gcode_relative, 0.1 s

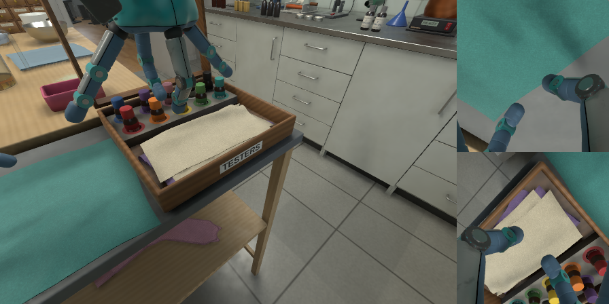R 389 -86 1011, 0 2 -100, 98 22 0, 28, tips 0 -21 123, 96 0 108, 0 20 123, -95 0 110. L 407 201 945, 0 0 -100, -97 -22 0, 28, tips 0 21 123, 96 0 108, 0 -21 123, -96 0 108. Base. Head -29 41. Camera 150 -40 1125, 66 -36 -66, -48 -88 0

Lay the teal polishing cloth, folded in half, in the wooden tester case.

T1 G91 G1 X-2.8 Y3.6 Z0.8 A-0.1 B-0.1 C-0.5 S27.6
T2 G91 G1 X-1.3 Y4.5 Z-3.6
